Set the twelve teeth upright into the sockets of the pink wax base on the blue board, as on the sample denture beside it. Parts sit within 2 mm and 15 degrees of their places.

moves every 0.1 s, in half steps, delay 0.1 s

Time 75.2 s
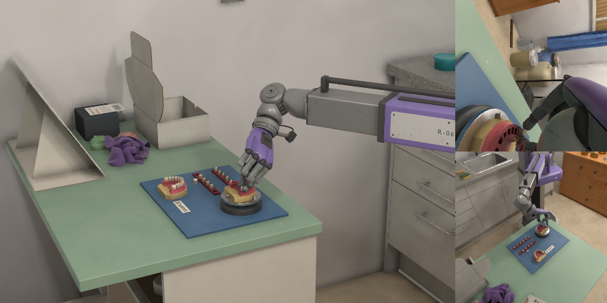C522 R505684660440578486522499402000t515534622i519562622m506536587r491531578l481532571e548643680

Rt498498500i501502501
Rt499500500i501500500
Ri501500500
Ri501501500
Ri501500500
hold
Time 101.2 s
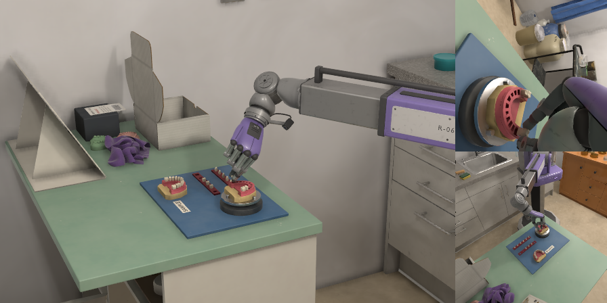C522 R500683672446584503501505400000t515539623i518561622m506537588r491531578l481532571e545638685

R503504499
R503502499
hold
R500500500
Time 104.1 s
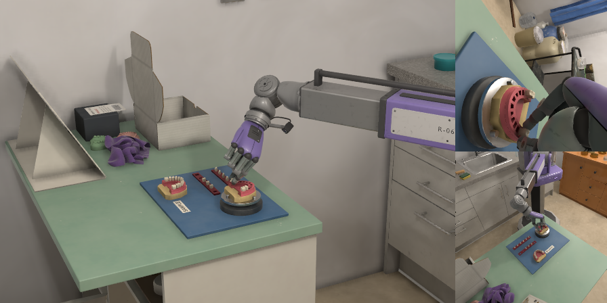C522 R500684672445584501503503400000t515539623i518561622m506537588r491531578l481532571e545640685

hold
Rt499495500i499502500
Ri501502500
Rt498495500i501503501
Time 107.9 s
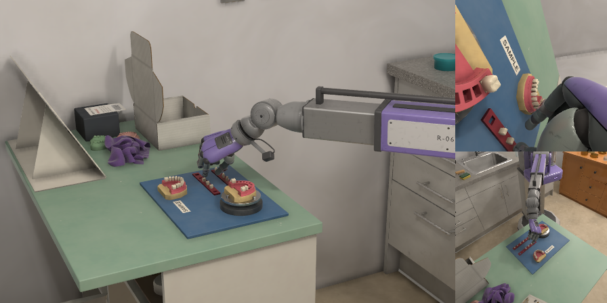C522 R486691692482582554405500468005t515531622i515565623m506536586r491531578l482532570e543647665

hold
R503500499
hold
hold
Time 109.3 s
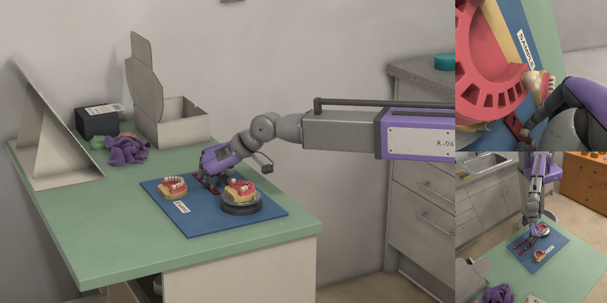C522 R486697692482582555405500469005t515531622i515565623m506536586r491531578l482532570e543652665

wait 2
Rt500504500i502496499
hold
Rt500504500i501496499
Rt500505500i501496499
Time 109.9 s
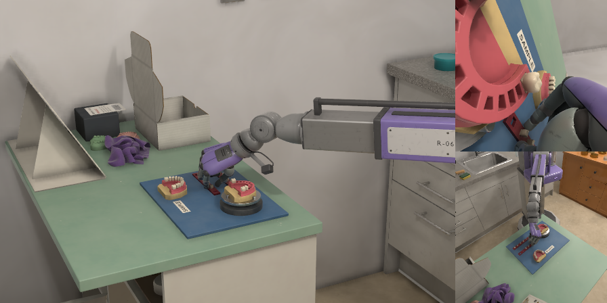C522 R486697691482582555405500469001t515533622i517561622m506536586r491531578l482532570e543652665

Rt500505500i501496499
Rt501505500i501496499
Rt501506499i501496499
Rt501508498i501496499
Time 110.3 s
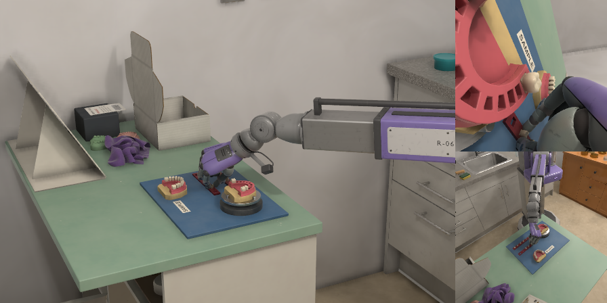C522 R486697691482582555405500469000t515537622i518559621m506536586r491531578l482532570e543652665

Rt501508498
Rt501508498
Rt500508498
hold
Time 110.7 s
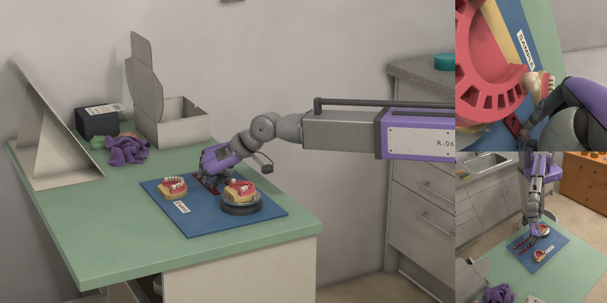C522 R486697692482582555405500469000t516539623i518559621m506536586r491531578l482532570e543652665

hold
R502498501
R502496501
hold
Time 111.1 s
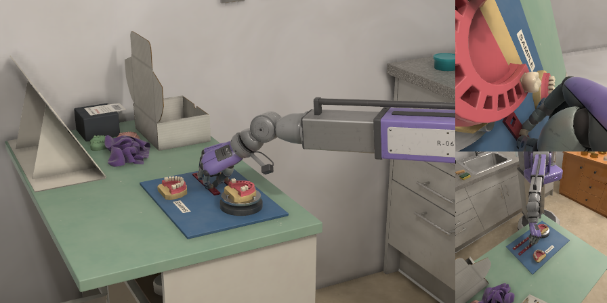C522 R486697692482582555405500469000t515540623i518559621m506537586r491531578l482532570e543652665

R500496500
R500494500
hold
R503494499
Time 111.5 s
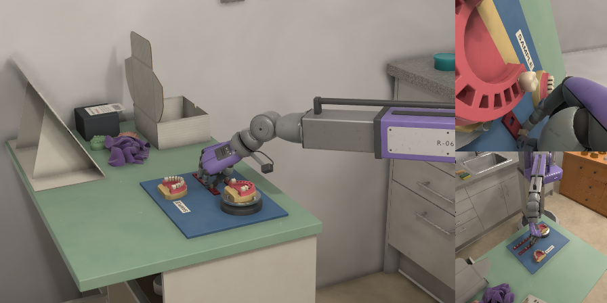C522 R486696692482582555405500469000t515540623i519559622m506537586r491531578l482532570e543651665

hold
R503494499
R500494500
R500492500
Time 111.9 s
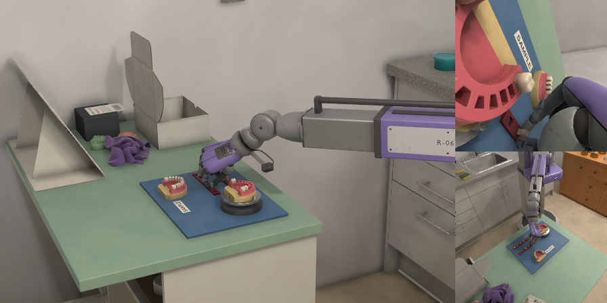C522 R486696691482582555405500469000t515540623i519559622m506537586r491531578l482532570e543651665

R502490501
R503486499
R503486499
R500490500
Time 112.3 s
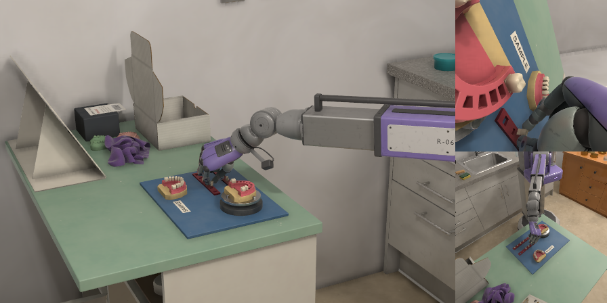C522 R486694692482582555405500469000t515540623i519559622m506537586r491531578l482532570e543649665

hold
hold
hold
R503486499
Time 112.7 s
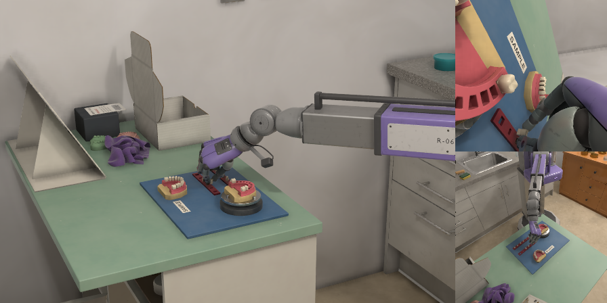C522 R486693692482582555405500469000t515540623i519559622m506537586r491531578l482532570e543648665

R503474499500498500500
R505464498500492500500
R508462494500486500500
R511464491498478499500
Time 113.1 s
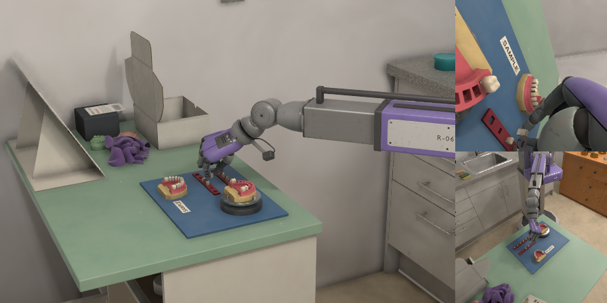C522 R487687691479582554407500464000t515540623i519559622m506537586r491531578l482532570e545643666

R515470488498474499500
R518476485498468499500
R519480481499466497500
R522482480499464497500
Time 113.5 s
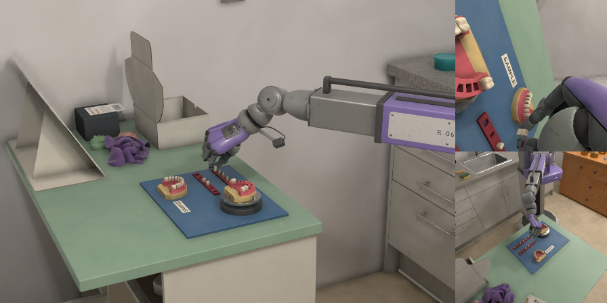C522 R490682687469583547417501445000t515540623i519559622m506537586r491531578l482532570e549639670

R522484478499462497500
R522488478498462499500
R522492478498462499500
R525494477499462497500
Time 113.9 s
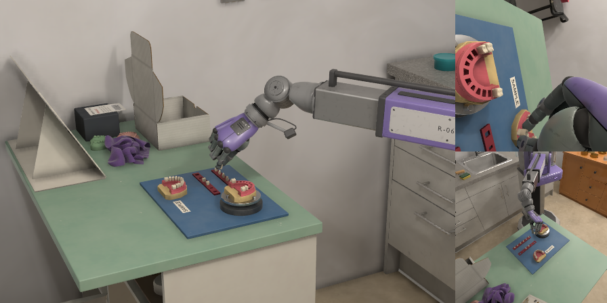C522 R493679683460583539432501427000t515540623i519559622m506537586r491531578l482532570e551637673

R523494476499462497500
R522494478499462497500
R522496480499462497500
R522498480499462496500
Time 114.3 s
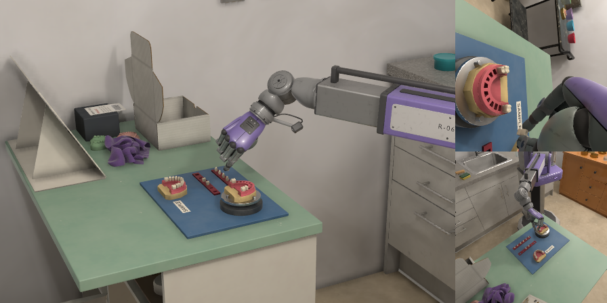C522 R498678677451584525457502410000t515540623i519559622m506537586r491531578l482532570e553635678

R520500479501464496500
R517502482501468498500
R513502488499472497500
R510504491499476497500
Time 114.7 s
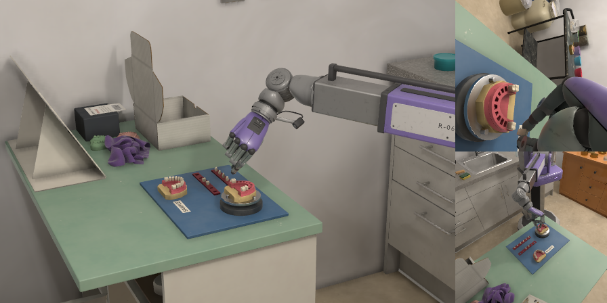C522 R501679673448584514479503402000t515540623i519559622m506537586r491531578l482532570e551635681

R508506494501480498500
R506514496501488498500
R503518499
R500514500
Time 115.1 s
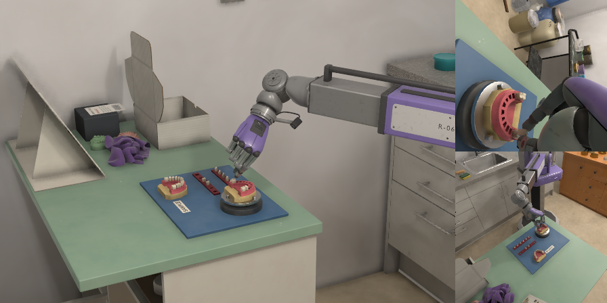C522 R502682672448585509489503401000t515540623i519559622m506537586r491531578l482532570e549637682

hold
hold
R503498499
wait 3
R500500500
R500502500500502500500
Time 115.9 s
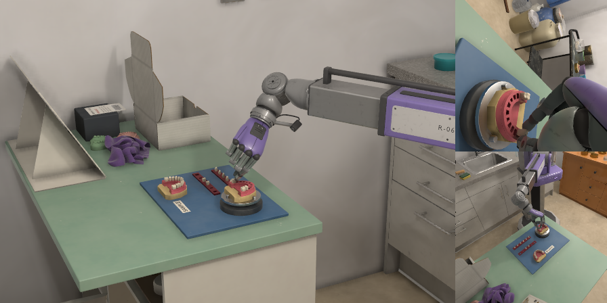C522 R502682672448585509489503401000t515540623i519559622m506537586r491531578l482532570e549638682

R500504500
R503504499
R503504499
hold
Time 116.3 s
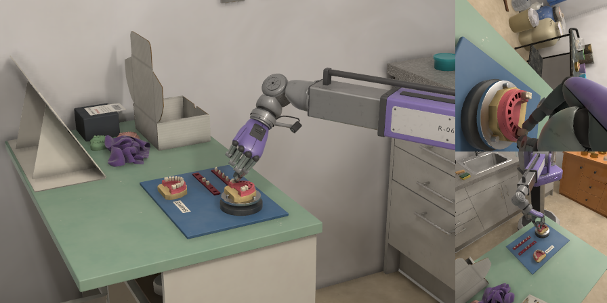C522 R502683672448585509488503401000t515540623i519559622m506537586r491531578l482532570e550638682

R500500500
R500500500
hold
hold
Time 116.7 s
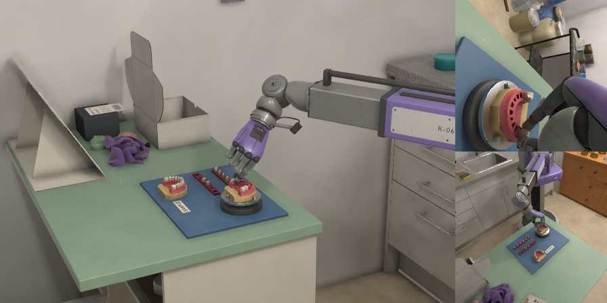C522 R502684672448585509488503401000t515540623i519559622m506537586r491531578l482532570e550639682

hold
hold
R502500501
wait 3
Rt499497500i499502500
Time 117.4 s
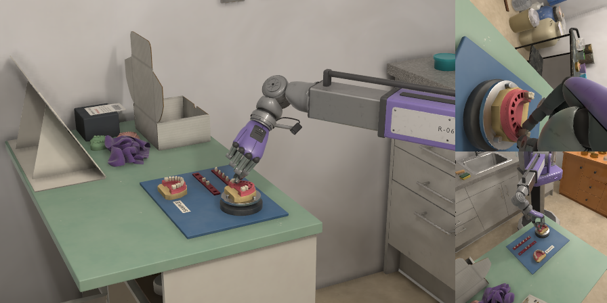C522 R502684672448585509488503401000t515540623i519559622m506537586r491531578l482532570e550639682

Rt500498499
Rt501498499
Rt500497500i499502500
Rt499494500i500502500
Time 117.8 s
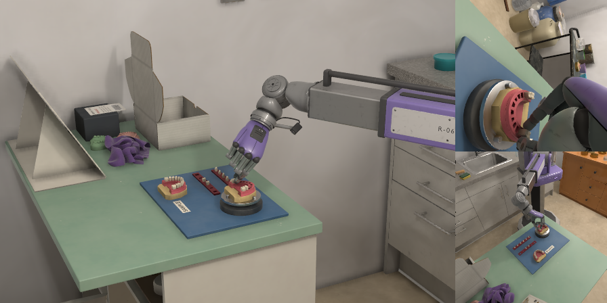C522 R502684673448585509488503401000t515538622i518561622m506536586r491531578l482532570e550639682

Rt498494501
Ri501504501
Rt499498500i501502501
Ri501500500
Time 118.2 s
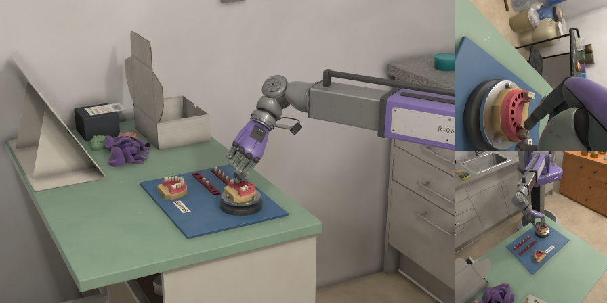C522 R502684673448585509488503401005t514531622i518565622m506536586r491531578l482532570e550639682

Rt500500499i501500500
hold
Ri501499500
hold
R501494498t501499500i496506501m500500501
R501482498i495504501
R500476500500504500500i496502500
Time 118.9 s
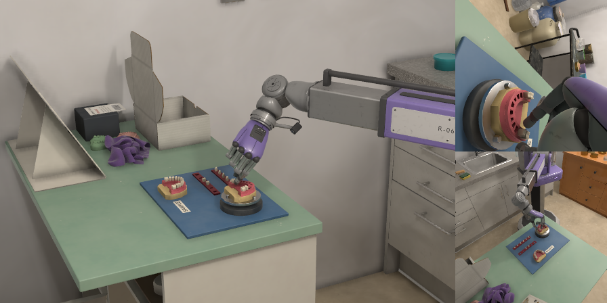C522 R502683672448585509488503401007t514531622i516569623m506536587r491531578l482532570e550638682

R498478506500510500500t501500500i499497500
R493484508499516502500t501505499i501495500m500500498r500500498l501500499
R489490513499524502500t501500500i500501500m500500499r500500499l501501500
R486494516499530502500t500499500i500499500
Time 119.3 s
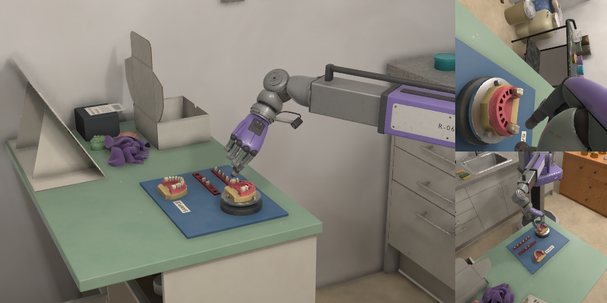C522 R501680674449585513480503402003t515533621i516565623m506536586r491531578l482532570e550636682

R484496522499534502500m500500501
R481498525499536502500l500500501
R478500528501536503500
R478502528501538503500
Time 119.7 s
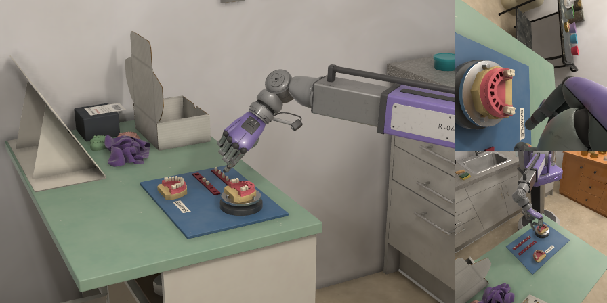C522 R497679680453584526454502411005t515531622i515565623m506536587r491531578l481532570e551636679

R477502530501538504500
R475504529501538504500
R475506529501538503500
R475506529501538503500
